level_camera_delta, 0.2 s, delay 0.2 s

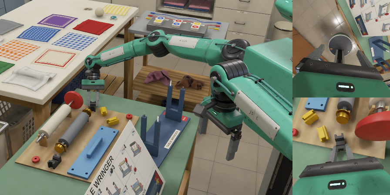R -222 973 1391, 4 79 -61, -100 0 -6, 27. L 217 607 708, 0 100 0, -48 0 88, 110. Base. Camera 999, 2 55 83, 100 -4 0

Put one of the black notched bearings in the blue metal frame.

R501447500500500500473 L500500500500500500500 B500500500
